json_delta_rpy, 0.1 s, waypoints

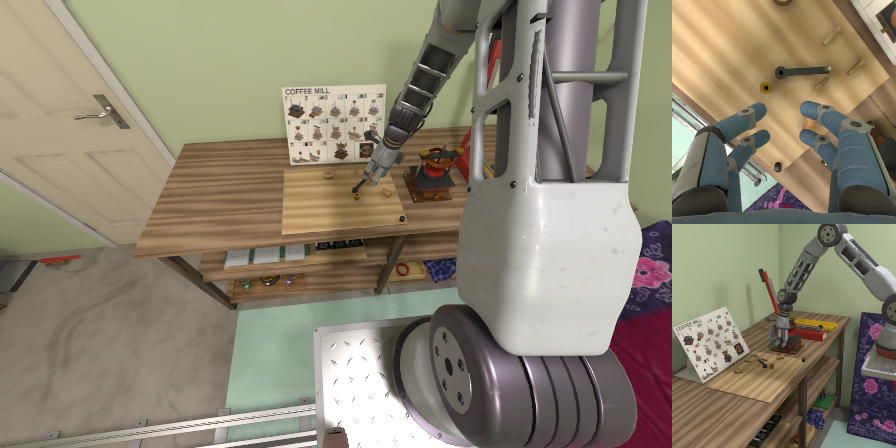R 773 -13 134, 17 15 -97, 73 -68 2, 37, tips 18 -27 147, 18 26 147, -18 26 146, -18 -26 147. Base. Head -6 54. Camera 195 183 672, 58 -6 -81, -10 -99 0

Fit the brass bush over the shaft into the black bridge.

{"arm": {"position": {"x": -6.1, "y": 38.8, "z": -74.0}, "rotation": {"roll": 0.1, "pitch": 2.4, "yaw": -1.5}, "thumb": {"thumb_x": 0.0, "thumb_y": -0.9, "thumb_z": 0.1}, "index": {"index_x": 0.0, "index_y": -0.1, "index_z": 0.1}, "middle": {"middle_x": 0.0, "middle_y": 0.2, "middle_z": 0.0}, "ring": {"ring_x": 0.0, "ring_y": 0.1, "ring_z": 0.0}}, "base": {"forward": 0.0, "left": 0.2, "turn_left": 0.1}, "head": {"pan": -0.1, "tilt": 0.0}}
